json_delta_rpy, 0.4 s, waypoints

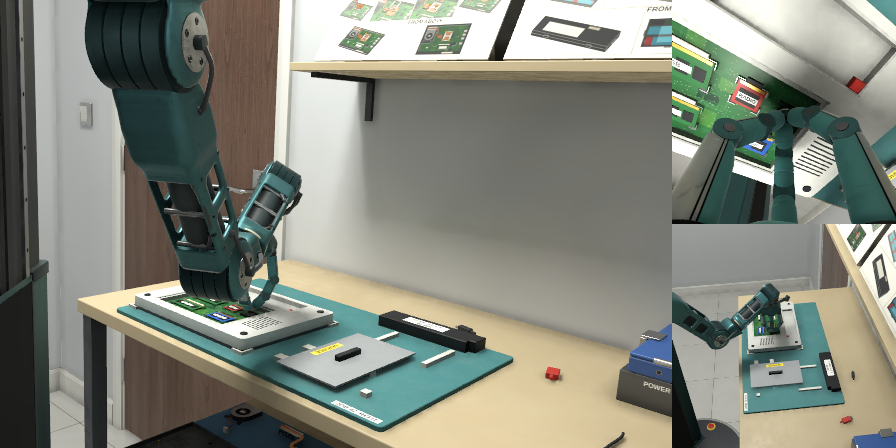R 183 464 51, 1 2 -100, 68 -73 -1, 4, tips 0 -8 152, 11 7 153, -8 5 153. Base. Camera 214 -738 416, 10 98 -17, 99 -9 5

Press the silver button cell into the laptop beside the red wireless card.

{"arm": {"position": {"x": -0.2, "y": -1.6, "z": -0.1}, "rotation": {"roll": -1.1, "pitch": 0.5, "yaw": 0.3}, "grip": 0.00, "thumb": {"thumb_x": 0.0, "thumb_y": 6.5, "thumb_z": -3.5}, "index": {"index_x": -8.0, "index_y": -5.0, "index_z": -5.0}, "middle": {"middle_x": 8.0, "middle_y": -5.0, "middle_z": -5.0}}}
